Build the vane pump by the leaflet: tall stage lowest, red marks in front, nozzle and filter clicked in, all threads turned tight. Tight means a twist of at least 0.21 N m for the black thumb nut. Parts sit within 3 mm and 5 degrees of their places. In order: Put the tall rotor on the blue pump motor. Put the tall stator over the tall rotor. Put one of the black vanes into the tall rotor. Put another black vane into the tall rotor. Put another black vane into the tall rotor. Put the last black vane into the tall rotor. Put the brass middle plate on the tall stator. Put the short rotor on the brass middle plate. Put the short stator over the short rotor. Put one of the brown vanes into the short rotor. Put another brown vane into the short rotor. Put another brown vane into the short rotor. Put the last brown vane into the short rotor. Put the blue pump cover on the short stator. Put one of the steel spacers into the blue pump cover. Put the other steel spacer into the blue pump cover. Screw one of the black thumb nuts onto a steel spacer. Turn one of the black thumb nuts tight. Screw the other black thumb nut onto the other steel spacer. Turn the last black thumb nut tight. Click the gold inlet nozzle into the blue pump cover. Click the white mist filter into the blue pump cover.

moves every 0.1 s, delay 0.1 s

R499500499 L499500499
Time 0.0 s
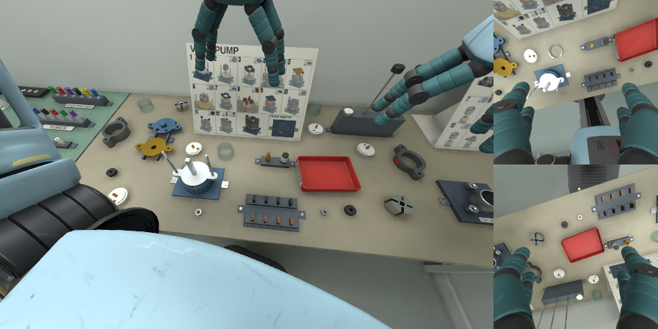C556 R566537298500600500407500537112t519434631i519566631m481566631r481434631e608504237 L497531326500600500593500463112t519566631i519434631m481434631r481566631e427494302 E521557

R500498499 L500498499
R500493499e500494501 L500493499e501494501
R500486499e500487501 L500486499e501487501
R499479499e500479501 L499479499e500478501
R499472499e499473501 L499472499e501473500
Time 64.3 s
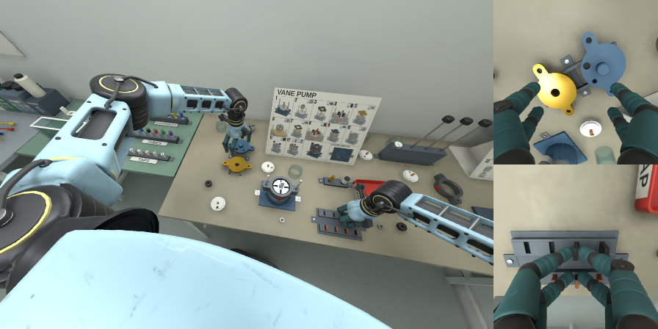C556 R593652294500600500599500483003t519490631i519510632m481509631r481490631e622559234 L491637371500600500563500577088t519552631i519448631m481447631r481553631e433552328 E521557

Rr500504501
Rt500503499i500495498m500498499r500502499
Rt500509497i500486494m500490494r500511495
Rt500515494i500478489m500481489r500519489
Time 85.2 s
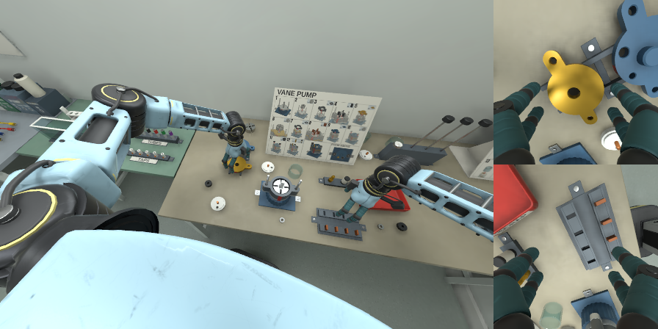C556 R590637303500600500444500417092t519446631i519554631m481553631r481446631e621556238 L489650358500600501564500577088t519552631i519448631m481447631r481553631e430556327 E521557

hold
hold
hold
L499506500
L499513501499500500500
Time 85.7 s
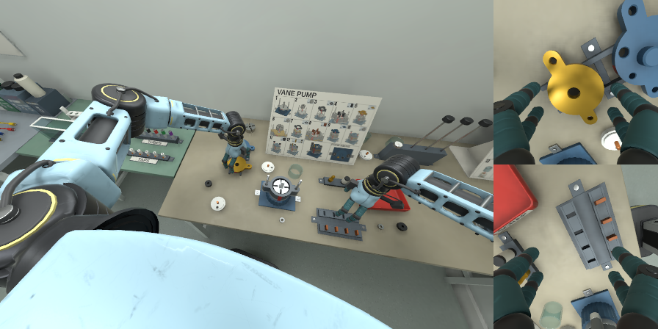C556 R590637303500600500444500417092t519446631i519554631m481553631r481446631e621556238 L489650358500600501564500577088t519552631i519448631m481447631r481553631e430556327 E521557

L499518500
L499519500
L500514499
L499508499
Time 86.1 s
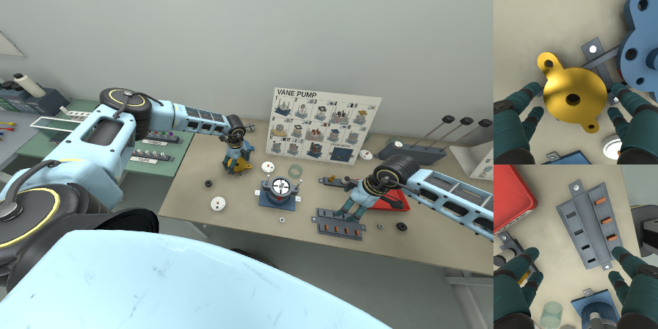C556 R590637303500600500444500417092t519446631i519554631m481553631r481446631e621556238 L489655358500600499564501577088t519552631i519448631m481447631r481553631e432559327 E521557

hold
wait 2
Lt500496500i500506500m500505500r500495500
hold
Lm500505500r500495500
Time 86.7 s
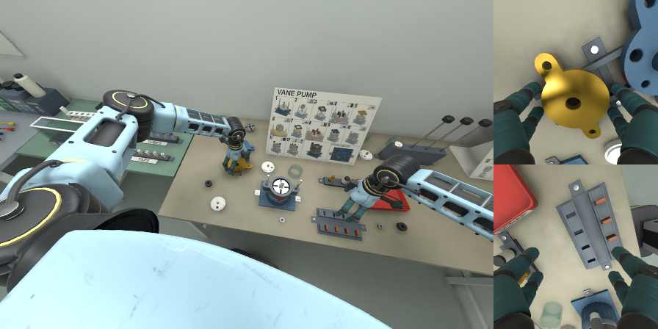C556 R590637303500600500444500417092t519446631i519554631m481553631r481446631e621556238 L489656358500600500564500577087t519551631i519448631m481448631r481552631e433560327 E521557

Lt500496500i500505500m500505500r500495500
Lt500496500i500506500m500505500r500495500
Lt500496500i500501500m500505500r500495500
Lt500501500m500501500r500495500
Lt500486500i500523499m500522499r500478499
Lt500471496i500546490m500544491r500457491
Lt500459489i500560477m500559477r500442478
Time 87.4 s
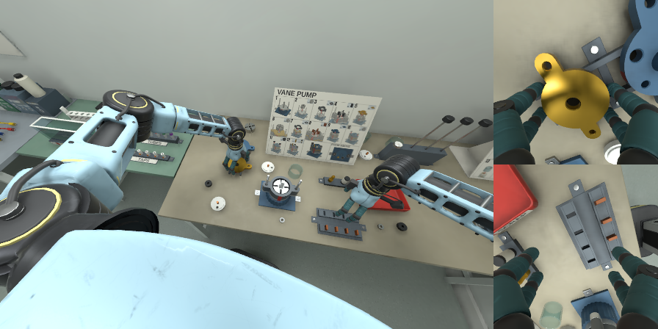C556 R590637303500600500444500417092t519446631i519554631m481553631r481446631e621556238 L489656358500600500564500577075t519546631i519454631m481455631r481544631e433560327 E521557

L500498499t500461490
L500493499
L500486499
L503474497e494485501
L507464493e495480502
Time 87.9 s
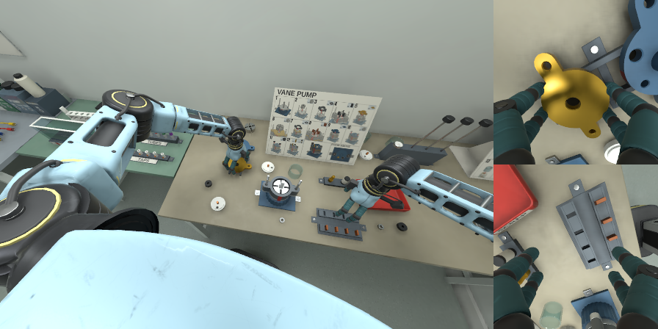C556 R590637303500600500444500417092t519446631i519554631m481553631r481446631e621556238 L489655358500600499564501577071t520543631i519456631m481456631r481543631e432559327 E521557

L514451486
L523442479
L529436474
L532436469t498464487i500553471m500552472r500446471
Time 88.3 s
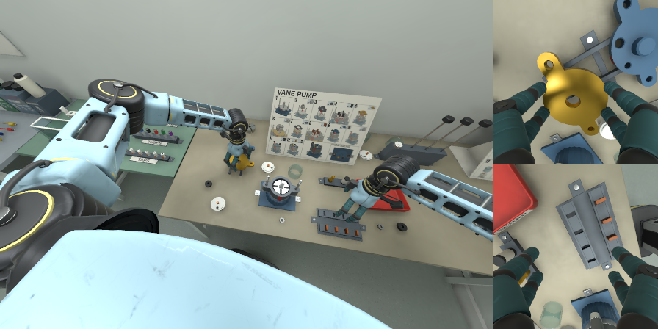C556 R590637303500600500444500417092t519446631i519554631m481553631r481446631e621556238 L493643356501600500564499577052t520535630i519467631m481468631r481534631e430553327 E521557

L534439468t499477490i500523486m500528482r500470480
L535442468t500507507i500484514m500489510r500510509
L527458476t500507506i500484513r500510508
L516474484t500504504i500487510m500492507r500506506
